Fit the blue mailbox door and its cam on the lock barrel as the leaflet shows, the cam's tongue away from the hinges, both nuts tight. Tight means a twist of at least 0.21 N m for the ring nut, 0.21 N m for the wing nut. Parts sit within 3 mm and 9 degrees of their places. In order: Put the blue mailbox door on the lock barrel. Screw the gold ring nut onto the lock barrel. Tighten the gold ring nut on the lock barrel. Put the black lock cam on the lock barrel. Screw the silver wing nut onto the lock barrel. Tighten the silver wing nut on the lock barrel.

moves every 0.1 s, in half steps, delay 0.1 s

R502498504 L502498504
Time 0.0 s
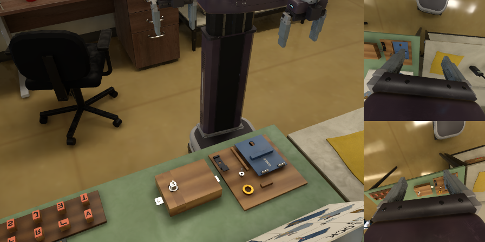C544 R490623465500600499596501530094e511517511 L581631459500600500596500529094e597531511

B505498500
B516495500
B530490500
B542486500
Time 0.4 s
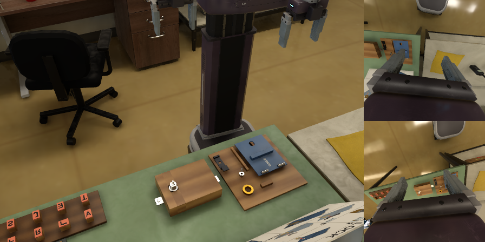C544 R490622457500600499596501529094e511517504 L581630451500600499596500529094e596531504

R501504484 B549484500
B548484500
B541486500
B529490500
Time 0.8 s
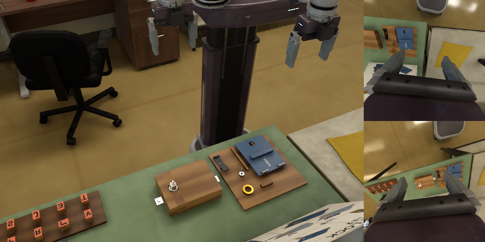C544 R489624435500600500596500530094e511517483 L580632429500600501596500529094e596531483

B514495500
hold
hold
hold
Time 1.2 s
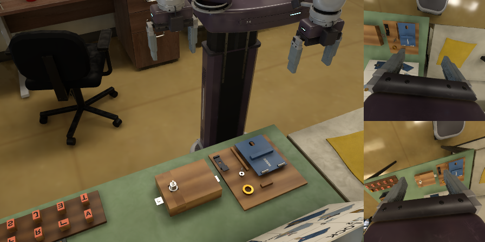C544 R489622435500600499596501529094e511517480 L580630429500600499596500529094e596530480

hold
hold
hold
hold
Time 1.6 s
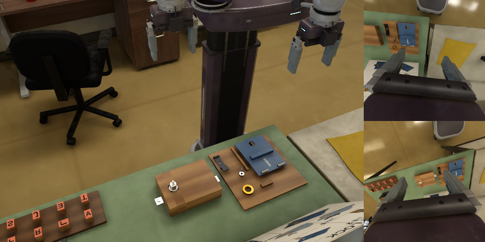C544 R489623432500600500596500530094e510517479 L580631426500600500596500529094e596531479

hold
hold
R504498502500502500500 L518498507
R510500498500506500500 L541500512
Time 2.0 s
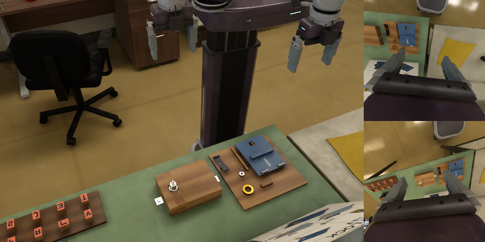C544 R489623433500600500596500529094e511517479 L581631428500600500596500529094e596530480

R528502493500516500500 L571500523
R546506490500526500500 L594498532
R561522487500536502500 L604496535
R573542483500546502500 L600498536
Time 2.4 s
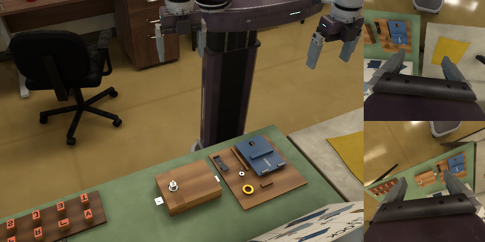C544 R498626430499600500599501511094e513518477 L599631433499600500596501529094e606526484

R581566478500550500500 L577498527
R585588476498552498460 L551498518
R585606476498554498460 L526500509
R585614476498554500460
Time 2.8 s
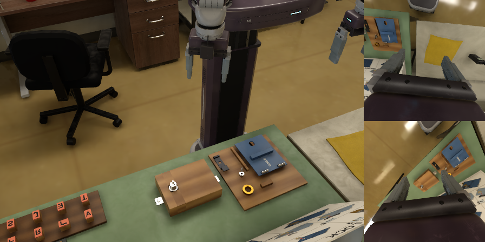C544 R516644424498600501596502472054e519527460 L612631436499600500596501529094e611525486

R585618478498554500482
R587620478496554498500
R587618478496554498500
R585616478496552498500
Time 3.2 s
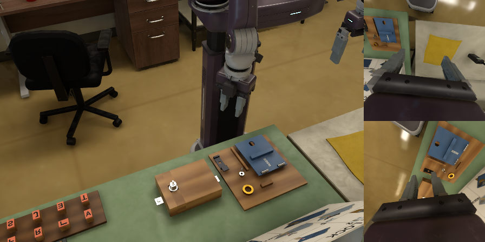C544 R534670418498600501577502436036e532547442 L612631436500600500596500529094e611525486

R585608478496552498500
R581594478498550498500
R567572483498542498500
R550552488496532498500
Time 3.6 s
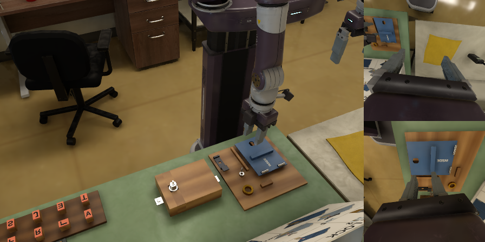C544 R552692413498600501547502412036e545567434 L612631436500600500596500529094e611525486

R530528495496520498500
R514512497498508498500
R506504500
hold
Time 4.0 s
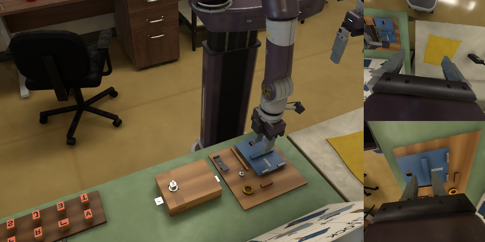C544 R555695412499600501541501409036e548572434 L612631437500600500596500529094e611525486

L500498502
R500498500500502500500
hold
hold
hold
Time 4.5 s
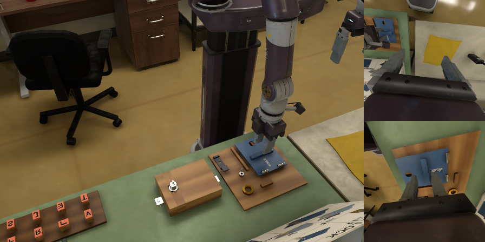C544 R555695412499600501541501409036e548572434 L612631437500600500596500529094e611525486

hold
hold
R500496504 L498498504
hold
hold
L500498502
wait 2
R500502500 L500498502
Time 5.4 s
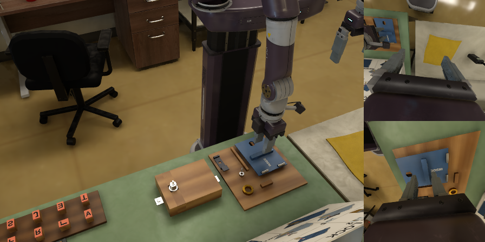C544 R555695412499600501541501409036e548572434 L612631437500600500596500529094e611524486

R500508500498498498500
R502516498
R502524498498500498500
R502528500
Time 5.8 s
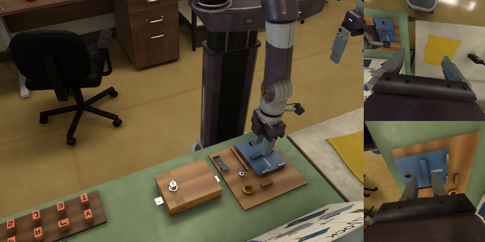C544 R556698412500600500541500409036e548575433 L612631437500600500596500529094e611524486

R500526500
R500518500
R500510502
R500504502
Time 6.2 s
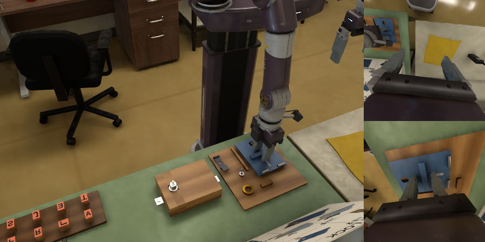C544 R556703411500600500541500409036e548579432 L612631437500600500596500529094e611524486

hold
hold
R500498502500500500464
hold
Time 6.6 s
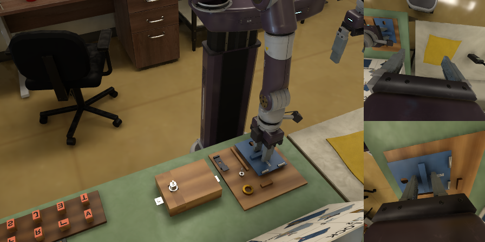C544 R556704411500600499541499409034e548580432 L612631437500600500596500529094e611524486

hold
hold
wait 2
R500488502
R498476502
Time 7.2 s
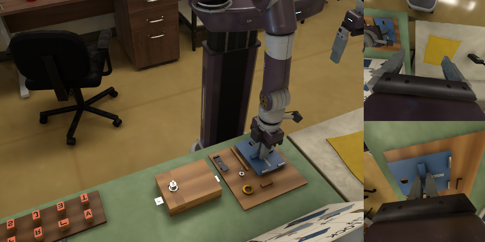C544 R556703411500600500541499409013e548579432 L612631437500600500596500529094e611524486

R498456500500498500500
R494440500500494500500
R482434493500484500500
R463438484500472500500
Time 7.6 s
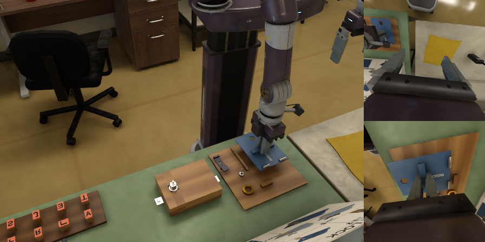C544 R554692411501600499547499411013e546569434 L612631437500600500596500529094e611524486

R439458471500454500500
R416480460500436500500
R402492450500424500500
R394496447500418500500
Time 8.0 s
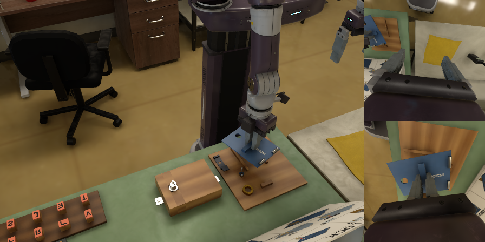C544 R540686404501600499575499434013e532565431 L612631437500600500596500529094e611524486

R392498447500416500500
R392498449498416500500
R394498451498418500500
R402498452498422502500
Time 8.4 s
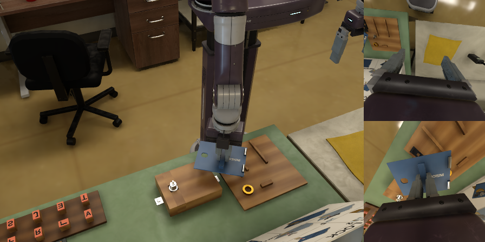C544 R514686391502600501600498499013e516569428 L611631437500600500596500529094e611524486

R418502460498436502500
R439506471498452502500
R463506484498470502500
R484504493498486500500
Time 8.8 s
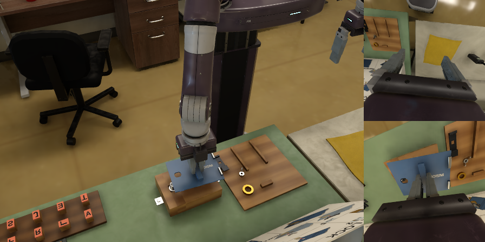C544 R500688385501600501593499536013e507575427 L611631436500600500596500529094e611524486

R494500498
hold
hold
hold
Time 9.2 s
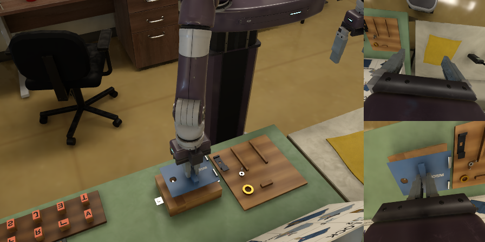C544 R499688384501600500593499537013e507576427 L611631437500600500596500529094e611524486

hold
hold
hold
R504496502
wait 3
R500496504
hold
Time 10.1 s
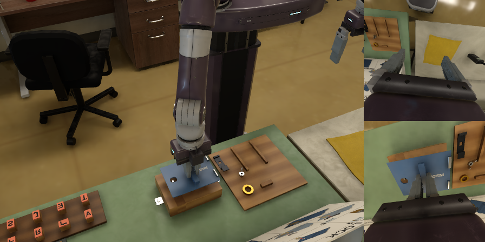C544 R499688384501600500593499537013e507576427 L611631437500600500596500529094e611524486

hold
R502496502
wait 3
R500500504500500502500
R500504504
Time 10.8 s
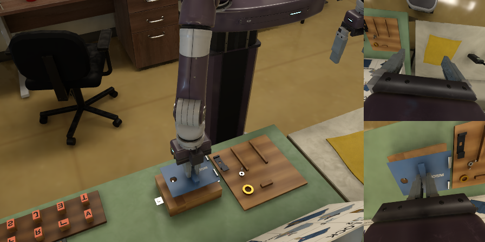C544 R499689384501600501593499537013e507576427 L611631437500600500596500529094e611524486

R500506502498500502500
R500506502
R500506502
R500504502
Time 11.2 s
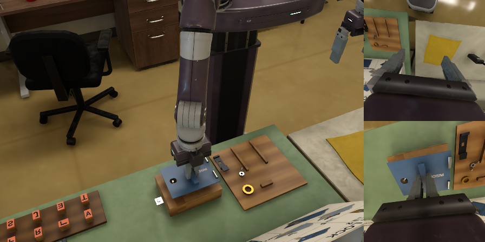C544 R499691384500600500593500537013e507578426 L611631437500600500596500529094e611524486

R500504502
R500506502
R500506502
R502506502
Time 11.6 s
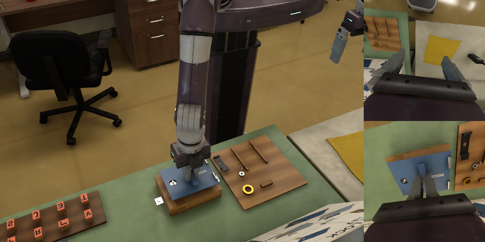C544 R499693384500600500593500537013e507579426 L611631437500600500596500529094e611524486

R502504502
R502500502
R502498502
R502498504
hold
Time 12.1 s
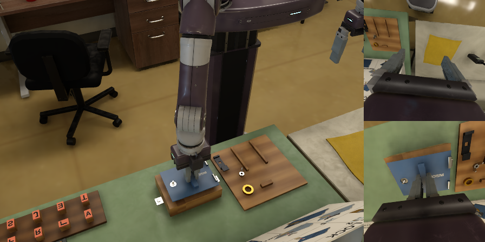C544 R499694384500600500593500537013e507580426 L611631437500600500596500529094e611524486

R500498504
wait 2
R500496502
hold
R500498502
R502500502
R502502502
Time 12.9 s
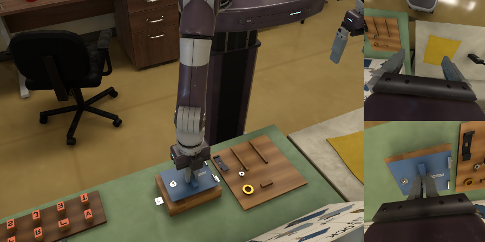C544 R499694384500600500593500537013e507581426 L611631437500600500596500529094e611524486

R502506502
R502508502
R502506502
R500506504
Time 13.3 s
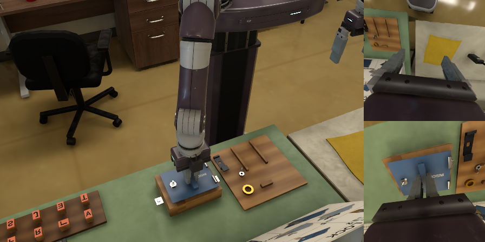C544 R499696384500600500593500537013e507583425 L611631437500600500596500529094e611524486

R500506504
R502504502
hold
hold
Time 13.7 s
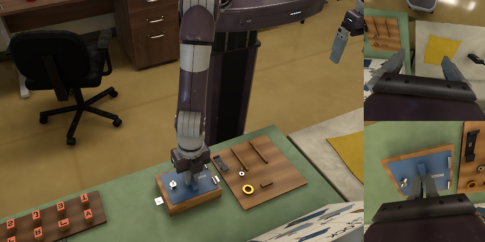C544 R499698384500600499593500537013e507584425 L611631437500600500596500529094e611524486

hold
hold
R500498504500500500517
hold
hold
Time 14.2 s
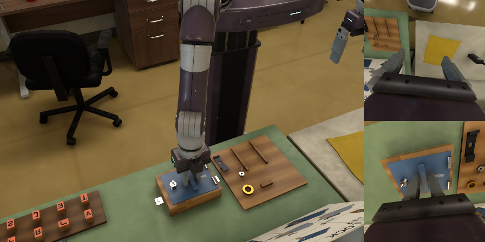C544 R499698384500600500593500537030e507584425 L611631437500600500596500529094e611525486

hold
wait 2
R502490502
R502480502
R504466502500498500500
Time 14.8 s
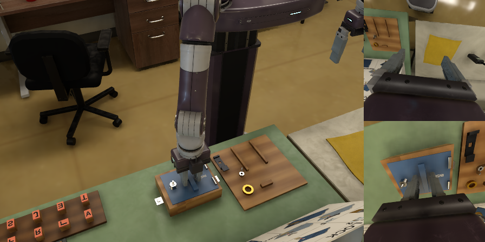C544 R499696384500600499593500537030e507582426 L611631437500600500596500529094e611524486

R508460502500494500500
R526466501500480500500
R548478500500460500513
R578490499500436500500
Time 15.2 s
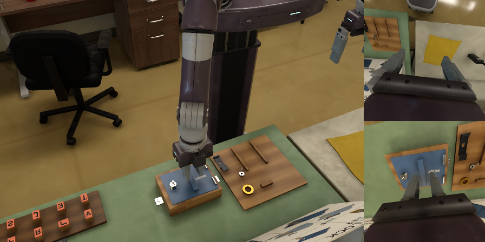C544 R504689384500600499585501552044e511576426 L611631437500600500596500529094e611524486

R600500496502418500500
R612512495502408498500
R612524495500408498500
R602532495500416498500
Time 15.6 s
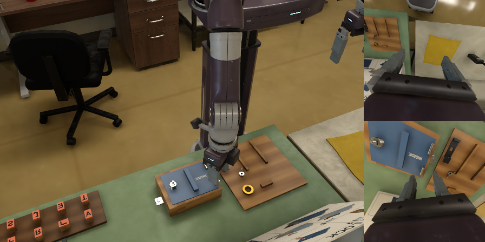C544 R524691382500600500543500590043e525580425 L612631437500600500596500529094e611524486

R586534496500428498500
R558526499500452498500
R530516501498476498500
R510506500498492498500
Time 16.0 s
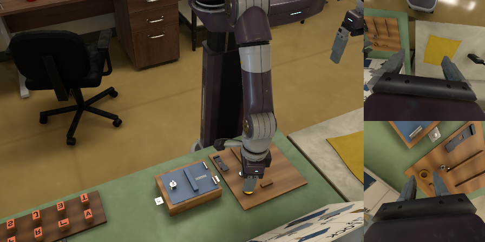C544 R540698381500600501498499600043e534587425 L612631437500600500596500529094e611524486

R502500502500498498500
hold
hold
hold
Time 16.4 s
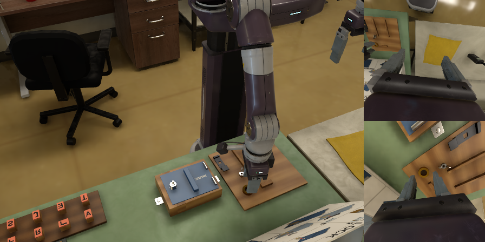C544 R541698381501600501497499600043e534587425 L612631437500600500596500529094e611524486

hold
hold
R498498502
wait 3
R500502502
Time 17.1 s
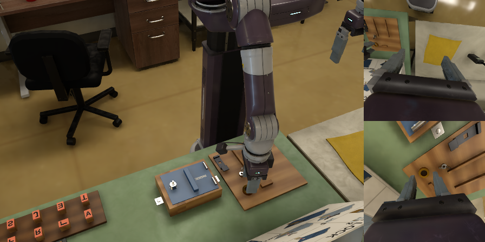C544 R540698381501600501497499600043e533587425 L612631437500600500596500529094e611524486

R500508502
R498516502
R498522502498500500500
R498526502
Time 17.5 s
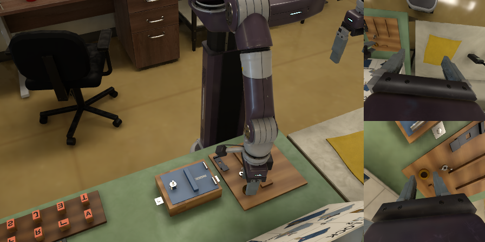C544 R540703381501600500497500600043e533591424 L612631437500600500596500529094e611524486

R500526502
R500518500
R500510502
hold
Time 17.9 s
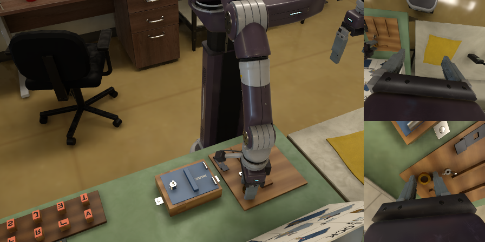C544 R540707380501600500497500600043e533595424 L612631437500600500596500529094e611524486

hold
R500498502500500500460
R500498502500500500460
R500498502500500500465
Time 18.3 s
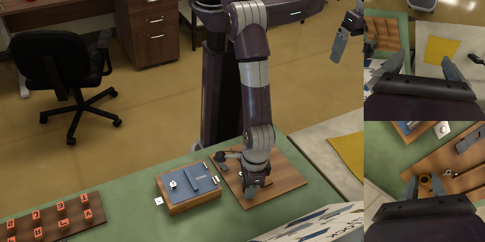C544 R540707380501600500497500600031e533596424 L612631437500600500596500529094e611524486

hold
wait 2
R502488504
R500476504
R498456502
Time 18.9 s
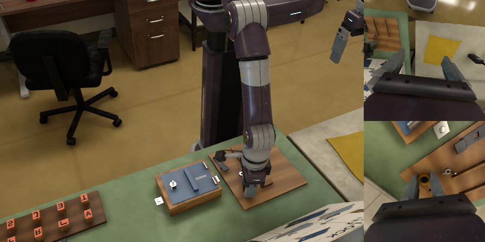C544 R540704381501600500497500600031e533593424 L612631437500600500596500529094e611524486

R494438502500496500500
R476428501500486500500
R452430500500476500500
R424450499500460500500
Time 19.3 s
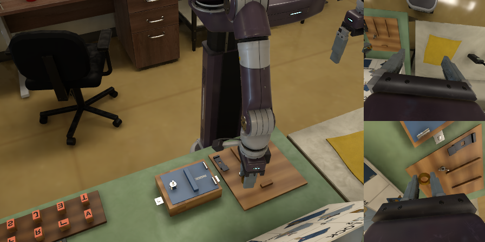C544 R535691380501600499487501599031e530580425 L612631437500600500596500529094e611524486

R400472496500444500500
R384488495500436500500
R378496495500434502500
R378498495498434502500
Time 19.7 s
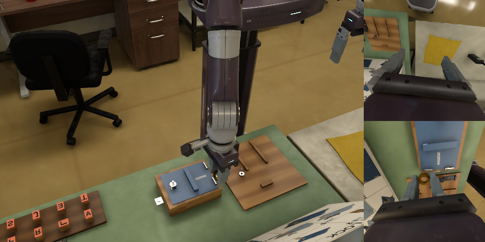C544 R507688380501600500439500580031e515577425 L611631437500600500596500529094e611524486

R384498495498436500500
R402504498498446500500
R422506499498458502500
R452506500498474502500
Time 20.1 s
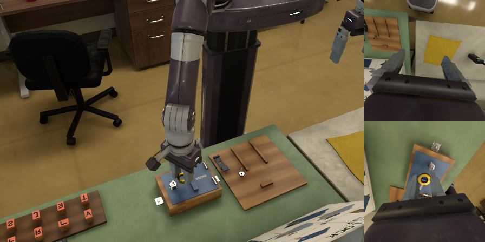C544 R489688379501600500416501554031e501581426 L611631437500600500596500529094e611524486

R478504501498486500500
hold
R500498502
hold
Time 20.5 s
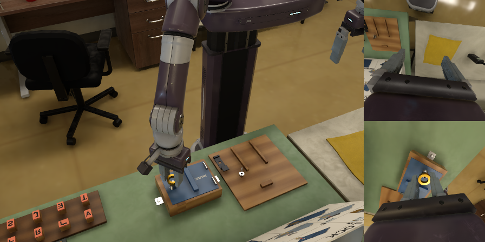C544 R486689379501600499413501549031e499582427 L612631437500600500596500529094e611524486

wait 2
R500500502
R500504504500500502500
R502506504
R502508504
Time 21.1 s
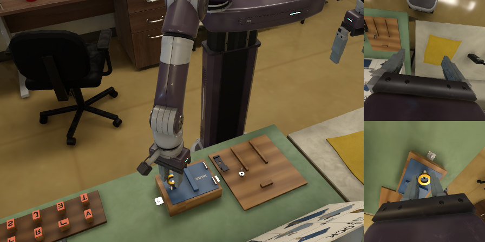C544 R486691379500600499413501549031e500583427 L611631437500600500596500529094e611524486

R502508504
R500506504
R500506504
R502508502
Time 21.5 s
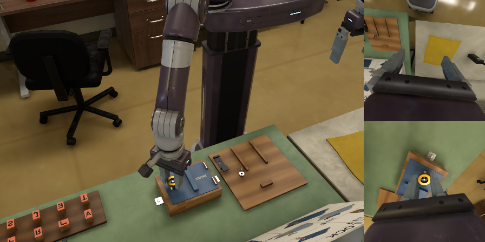C544 R486693379500600499413501549031e499585426 L611631437500600500596500529094e611524486

R502508502
R502506502
R500506502
R500506502
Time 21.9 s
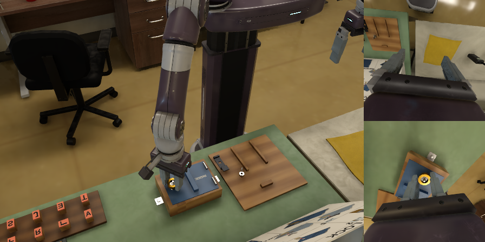C544 R486695379500600499413501549031e499587426 L611631437500600500596500529094e611524486

R500506504
R502506504
hold
R502500502
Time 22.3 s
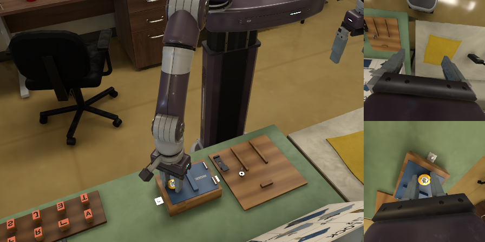C544 R486697379500600499413500549031e500589426 L611631437500600500596500529094e611524486

hold
hold
R500500502500548500500
R500500502500598500500
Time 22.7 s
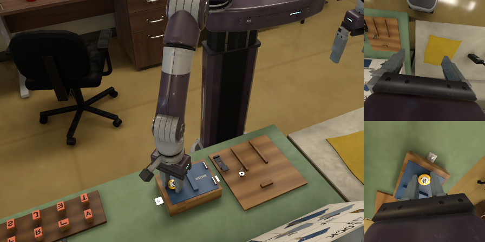C544 R486697379500600499427500569031e500589426 L612631437500600500596500529094e611525486

R500500504500616500500
R500500504500616502500
R500500504500616502500
R500500504500616500500
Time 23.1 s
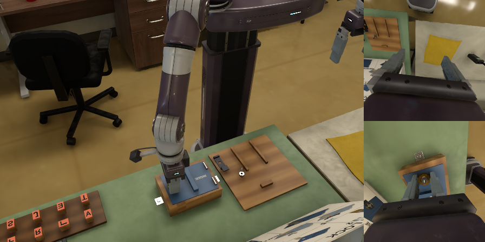C544 R486697380499600499505501600031e500589426 L612631437500600500596500529094e611525486

R500500504500618500500
R502500504500618502500
R502500504500616502500
R502500504500616500500
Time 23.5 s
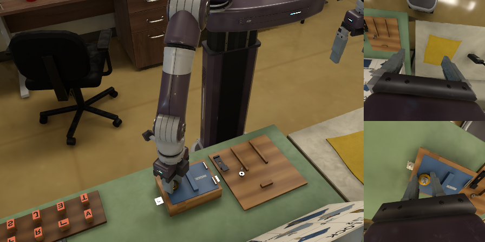C544 R486697380499600500573501568031e500589426 L611631437500600500596500529094e611524486

R502500504500618500500
R502500504500618500500
R502500504500616500500
R502500504500616500500
